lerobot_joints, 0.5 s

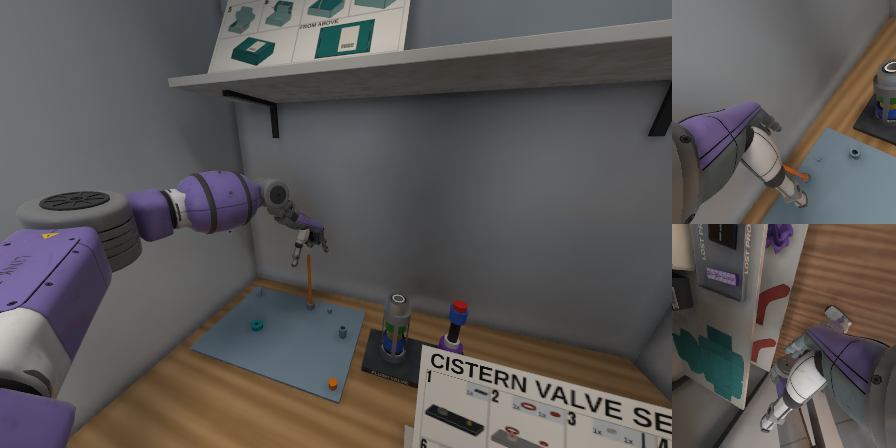R joints -22 30 -10 103 -100 42 -117, 140 -106 677, 11 99 -13, 17 -14 -97, 96, tips 15 -12 123, 21 106 124, 4 106 125, -13 107 122. L joints 141 68 -118 76 102 -52 -4, 586 440 1064, 1 0 -100, -99 16 -1, 71, tips 15 12 123, 15 -104 124, 6 -44 75, -10 -40 66. Torso joints 443. Base. Head 35 20. Camera 157 56 1368, 77 54 -34, 57 -82 0
{"right_j1.pos": -21.6, "right_j2.pos": 30.1, "right_j3.pos": -9.8, "right_j4.pos": 103.5, "right_j5.pos": -100.0, "right_j6.pos": 42.0, "right_j7.pos": -116.6, "right_grip.pos": 100, "right_thumb_x.pos": 15.0, "right_thumb_y.pos": -12.0, "right_thumb_z.pos": 123.1, "right_index_x.pos": 21.1, "right_index_y.pos": 105.7, "right_index_z.pos": 124.2, "right_middle_x.pos": 4.0, "right_middle_y.pos": 106.4, "right_middle_z.pos": 125.3, "right_ring_x.pos": -12.5, "right_ring_y.pos": 106.7, "right_ring_z.pos": 121.6, "left_j1.pos": 140.7, "left_j2.pos": 67.6, "left_j3.pos": -117.6, "left_j4.pos": 76.2, "left_j5.pos": 102.1, "left_j6.pos": -51.9, "left_j7.pos": -3.7, "left_grip.pos": 74, "left_thumb_x.pos": 15.0, "left_thumb_y.pos": 11.9, "left_thumb_z.pos": 122.9, "left_index_x.pos": 15.4, "left_index_y.pos": -103.6, "left_index_z.pos": 124.4, "left_middle_x.pos": 6.2, "left_middle_y.pos": -43.8, "left_middle_z.pos": 74.6, "left_ring_x.pos": -10.0, "left_ring_y.pos": -40.4, "left_ring_z.pos": 66.2, "t1.pos": 442.8, "forward.pos": 0.0, "left.pos": 0.0, "turn_left.pos": 0.0, "pan.pos": 35.0, "tilt.pos": 20.0}

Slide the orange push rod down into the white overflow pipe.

{"right_j1.pos": -21.6, "right_j2.pos": 30.1, "right_j3.pos": -9.8, "right_j4.pos": 103.6, "right_j5.pos": -100.2, "right_j6.pos": 41.9, "right_j7.pos": -116.5, "right_grip.pos": 100, "right_thumb_x.pos": 14.9, "right_thumb_y.pos": -12.0, "right_thumb_z.pos": 123.1, "right_index_x.pos": 21.1, "right_index_y.pos": 105.6, "right_index_z.pos": 124.3, "right_middle_x.pos": 3.9, "right_middle_y.pos": 106.3, "right_middle_z.pos": 125.3, "right_ring_x.pos": -12.6, "right_ring_y.pos": 106.7, "right_ring_z.pos": 121.6, "left_j1.pos": 140.6, "left_j2.pos": 67.6, "left_j3.pos": -117.6, "left_j4.pos": 76.2, "left_j5.pos": 102.0, "left_j6.pos": -51.9, "left_j7.pos": -3.8, "left_grip.pos": 74, "left_thumb_x.pos": 15.0, "left_thumb_y.pos": 11.9, "left_thumb_z.pos": 123.0, "left_index_x.pos": 15.0, "left_index_y.pos": -105.2, "left_index_z.pos": 123.4, "left_middle_x.pos": 6.6, "left_middle_y.pos": -43.8, "left_middle_z.pos": 74.5, "left_ring_x.pos": -10.0, "left_ring_y.pos": -40.4, "left_ring_z.pos": 65.9, "t1.pos": 442.8, "forward.pos": -1.0, "left.pos": 6.6, "turn_left.pos": 1.2, "pan.pos": 34.9, "tilt.pos": 20.0}
